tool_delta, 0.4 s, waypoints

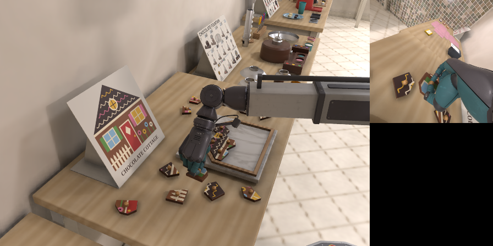R 61 656 720, 0 100 0, -44 0 -90, 0, tips 18 36 104, 19 58 104, 7 32 73, -8 28 66, -17 30 58. Base. Camera 721, 2 55 83, 100 -4 0

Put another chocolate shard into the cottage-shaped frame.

R538395501501501495500t500503497i501494497m500500498r499500497l500500500 B500500500
